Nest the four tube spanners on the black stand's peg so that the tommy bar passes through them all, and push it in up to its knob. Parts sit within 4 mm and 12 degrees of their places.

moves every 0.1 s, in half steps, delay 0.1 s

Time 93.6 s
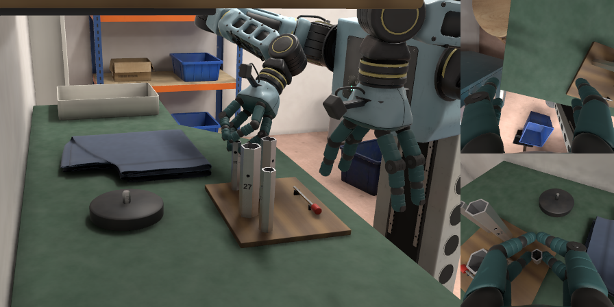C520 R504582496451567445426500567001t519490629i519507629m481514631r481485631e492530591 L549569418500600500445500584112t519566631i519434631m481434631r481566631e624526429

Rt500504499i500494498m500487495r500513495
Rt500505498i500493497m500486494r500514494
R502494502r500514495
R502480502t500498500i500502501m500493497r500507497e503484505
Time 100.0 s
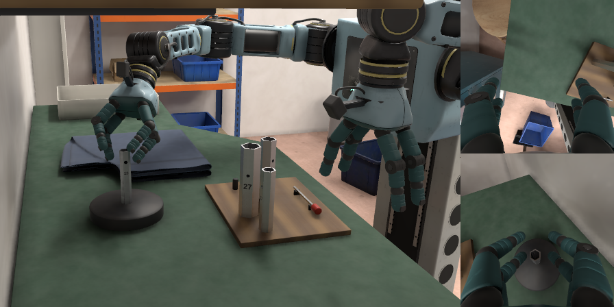C520 R455578468487567427402501518035t519474631i519526631m481526631r481474631e491544579 L549569417500600500445500584112t519566631i519434631m481434631r481566631e624526429

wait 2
R506476511500496500500
R517454519500490500500
R541434526500482500500
R565426524498476500500
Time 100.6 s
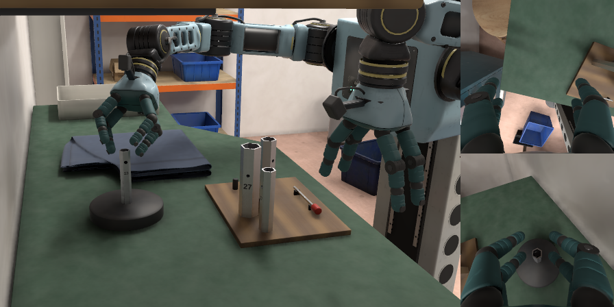C520 R458572470491568427401501514036t519474631i519526631m481526631r481474631e491542582 L549569417500600500445500584112t519566631i519434631m481434631r481566631e624526429

R591432512498474502500
R610448494498474500500e502476514
R622462480498474500500
R628474471498476500500
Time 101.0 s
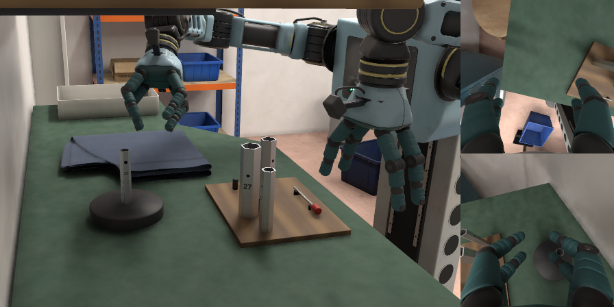C520 R474563470501567425400500500036t519474631i519526631m481526631r481474631e491538585 L549569418500600500445500584112t519566631i519434631m481434631r481566631e624526429

R631482465498478500500
R631490463498478500500
R629498465498476500500
R624506466498476500500
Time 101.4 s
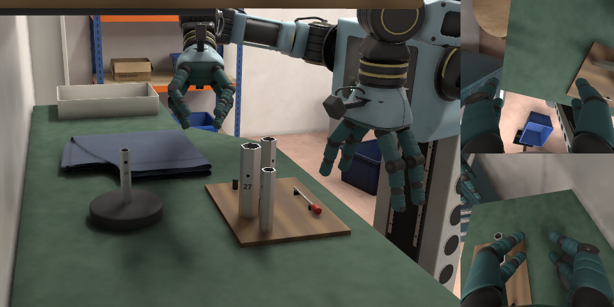C520 R495561464510566426401500487036t519474631i519526631m481526631r481474631e492536581 L549569417500600500445500584112t519566631i519434631m481434631r481566631e624526429

R616518471498478500500
R601526473500478500500
R583532476500482500500
R562534479498484500500
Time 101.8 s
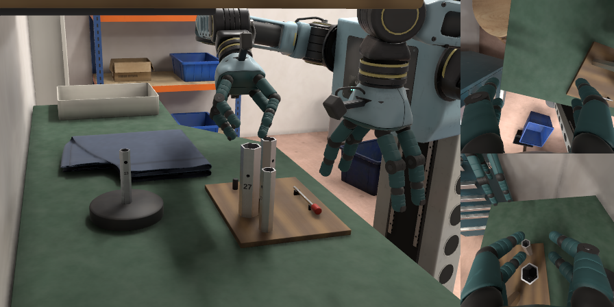C520 R513565459518566427403500475036t519474631i519526631m481526631r481474631e493537575 L549569417500600500445500584112t519566631i519434631m481434631r481566631e624526429

R543534484498488500500e506512477
R526528490498490500500
R513518496
hold
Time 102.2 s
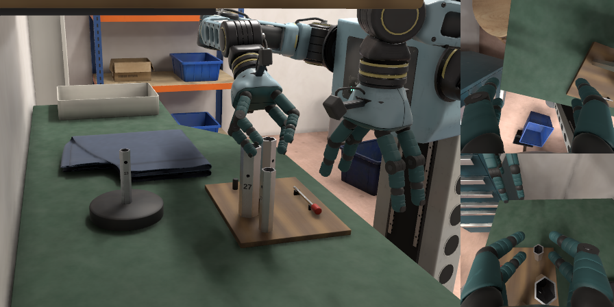C520 R519570456523566428405499469036t519474631i519526631m481526631r481474631e494538572 L549569417500600500445500584112t519566631i519434631m481434631r481566631e624527429

hold
hold
hold
R499514494
R498530488500502500500
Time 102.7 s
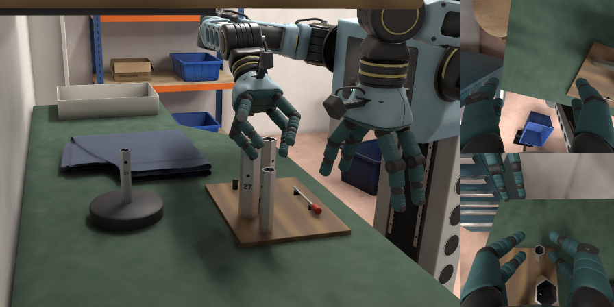C520 R519571456523565428405500469036t519474631i519526631m481526631r481474631e494539572 L549569417500600500445500584112t519566631i519434631m481434631r481566631e624527429

R498542484
R502542484t500505500i500494500m500495500r500505500
R502534486500502500500
R503526490t500505500i500494500m500495500r500505500
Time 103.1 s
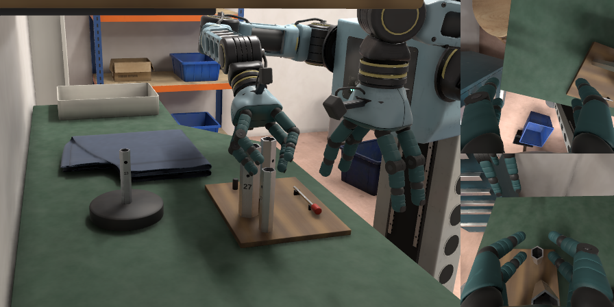C520 R519578453523566428405500470028t519477631i519522631m481523631r481477631e495542569 L549569417500600500445500584112t519566631i519434631m481434631r481566631e624527429

R503516496t500505500i500494500m500495500r500505500
Rt500505500i500494500m500495500r500505500
Rt500505500i500494500m500495500r500505500
Rt500505500i500494500m500495500r500505500
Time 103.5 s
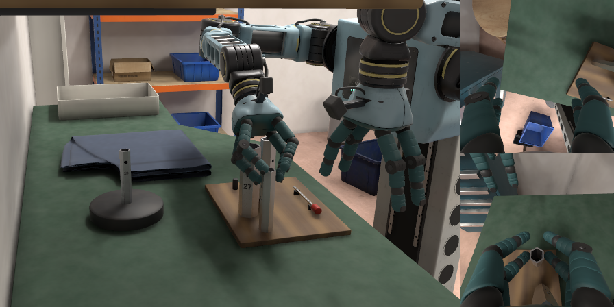C520 R519580452522566428405500470016t519483631i519516631m481518631r481482631e495543568 L549569417500600500445500584112t519566631i519434631m481434631r481566631e624527429

Rt500505500i500494500m500495500r500502500
Rt500505500m500501500r500500499
Rt500501499i500496498m500496498r500505498
Rt500503498i500493496m500491496r500511496
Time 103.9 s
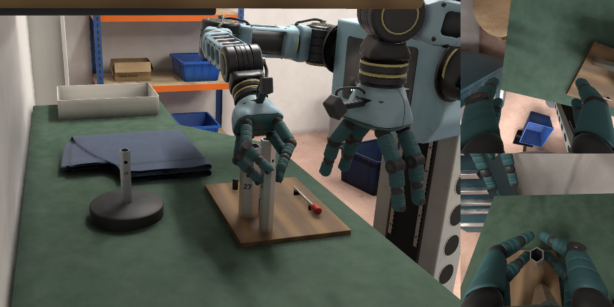C520 R519580452522566428405500470005t519489631i519510631m481517631r481482631e495543568 L549569417500600500445500584112t519566631i519434631m481434631r481566631e624527429

Rt500505497i500489495m500486495r500515495
Ri500491496
hold
Rt500498501i500504501m500495499r500505499
hold
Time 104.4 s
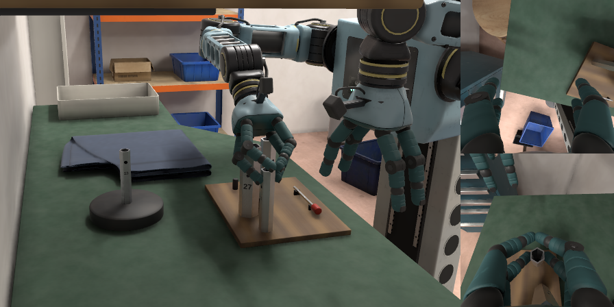C520 R519580452522566428405500470000t519491629i519504628m481516631r481484631e495543568 L549569417500600500445500584112t519566631i519434631m481434631r481566631e624527429

hold
Rt500501499i500499499m500491497r500508497
Rt500504498i500493497m500487495r500513495
Rt500505498i500492497m500486495r500514495
Rt500503499i500494498
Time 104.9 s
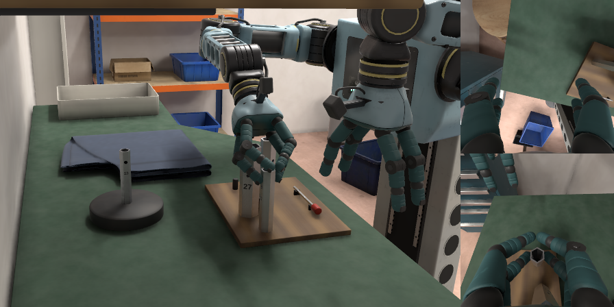C520 R519580452522566428405500470000t519491629i519505628m481516631r481484631e495543568 L549569417500600500445500584112t519566631i519434631m481434631r481566631e624527429

Rt500499501i500501501m500493498r500507498
Rt500497501i500504501m500495498r500505498
Ri500503501
Rt500501500i500499500m500492497r500508497
Rt500505498i500493497m500487495r500513495
Rm500486495r500514495
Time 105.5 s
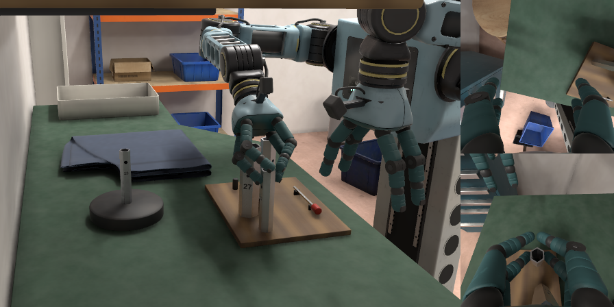C520 R519580452522566428405500470000t519490630i519506629m481516631r481484631e495543568 L549569417500600500445500584112t519566631i519434631m481434631r481566631e624527429

R502486502
R502470502t500499501i500501501m500493498r500507498
R501456504500504500500t500497501i500503501m500495498r500505498
R499454504500508500500i500503501r500505499
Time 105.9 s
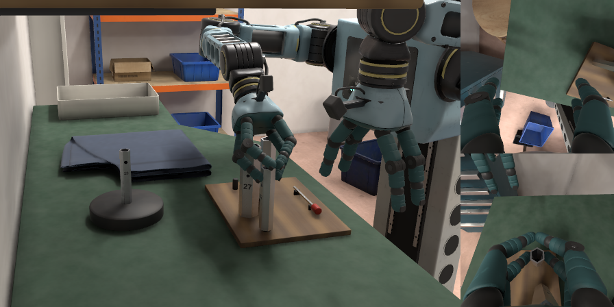C520 R519577452522566428404500470000t519490630i519505629m481516631r481484631e495541568 L549569417500600500445500584112t519566631i519434631m481434631r481566631e624527429

R493456507500518500500t500501499i500499499m500492497r500508497
R483458507498530500500t500505498i500494497m500487495r500513495
R470462510500540500500i500493497m500486495r500514495
R460466510500546500500
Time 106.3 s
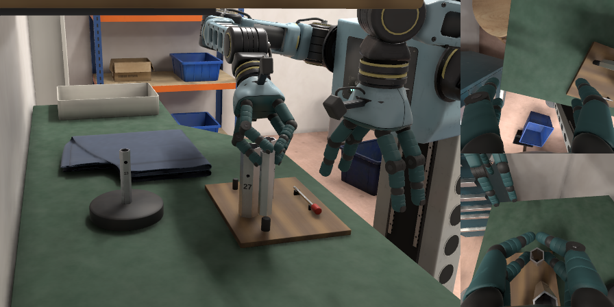C520 R517570452514566426402500482000t519491629i519504628m481516631r481484631e496535569 L549569417500600500445500584112t519566631i519434631m481434631r481566631e624527429

R454468513500548500500t500499501i500501501m500493498r500507498
R449470515500550500500t500497501i500504501m500495498r500505498
R449468517500550500500i500503501m500495499
R449464519500550500500t500501499i500499499m500492497r500508497
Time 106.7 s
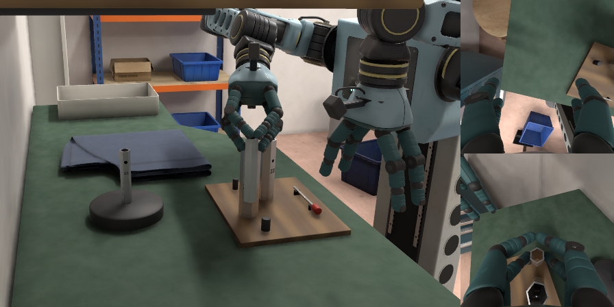C520 R508565454493566425400500509001t519489630i519506629m481516631r481483631e497528571 L549569417500600500445500584112t519566631i519434631m481434631r481566631e624527429

R450458521500550500500t500505498i500493497m500487495r500513495
R450454525500550500500m500486495r500514495
R447452526500550502500
R441454528500552502500t500499501i500501501m500493498r500507498e519462495
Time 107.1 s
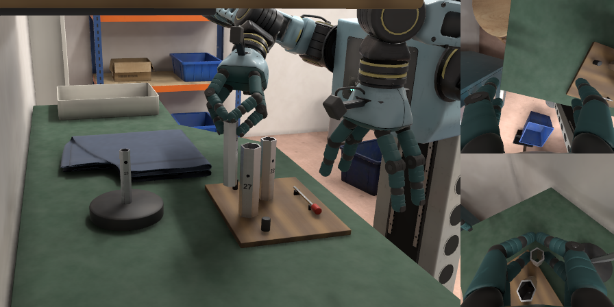C520 R499559457473566430407501536000t519491629i519504628m481516631r481484631e499522571 L549569417500600500445500584112t519566631i519434631m481434631r481566631e624527429

R429458528500552500500t500497502i500503502m500495499r500505499e518468491
R417462530500552500500t500498501e516474488
R404468530502550500500t500501499i500499499m500492497r500508497
R394474531502550500500t500505498i500494497m500487495r500513495
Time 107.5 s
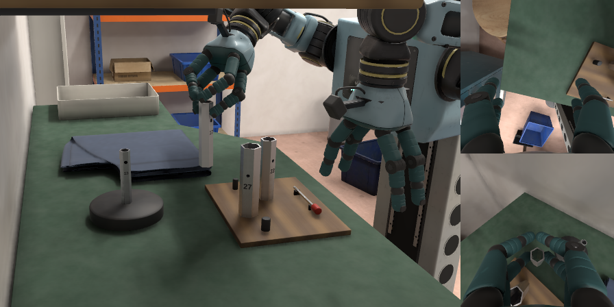C520 R487552461454566440421501562001t519489630i519506629m481517631r481483631e502517570 L549569417500600500445500584112t519566631i519434631m481434631r481566631e624526429

R386478529502550500500t500505498i500493497m500486495r500514495
R382482529500550502500
R391486526500548502500t500499500i500501500m500493497r500507497
R401490523500546502500t500497501i500503501m500495498r500505498
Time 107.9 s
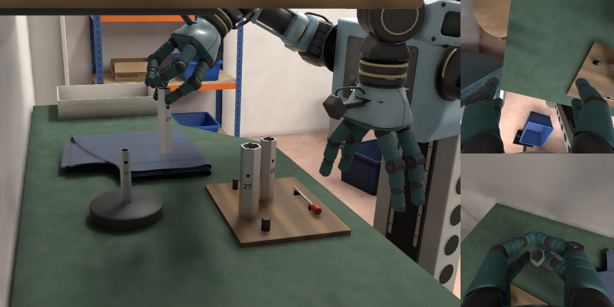C520 R468549466439566456441501581000t519491629i519504628m481516631r481484631e503517566 L549569417500600500445500584112t519566631i519434631m481434631r481566631e624526429

R422494521500540500500i500503501
R443498516500534500500t500501500i500499499m500492497r500508497
R464502511502526500500t500504498i500494497m500487495r500513495
R481502507502520502500t500505498i500493497m500486495r500514495
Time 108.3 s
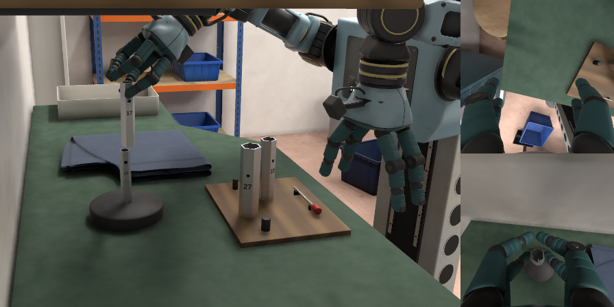C520 R455548468431566470461501592000t519490630i519506629m481516631r481484631e506519560 L549569417500600500445500584112t519566631i519434631m481434631r481566631e624526429

R491502505
Rt500499501i500501501m500493498r500507498
Rt500497501i500504502m500495499r500505499
hold
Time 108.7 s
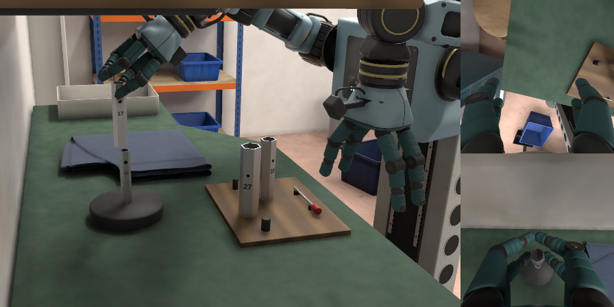C520 R453548469429566475467500594000t519490630i519505628m481516631r481484631e507519558 L549569417500600500445500584112t519566631i519434631m481434631r481566631e624526429

Rt500501499i500499499m500492497r500508497
Rt500505498i500493497m500486495r500513495
Ri500493496r500514494
Rm500486495r500513495
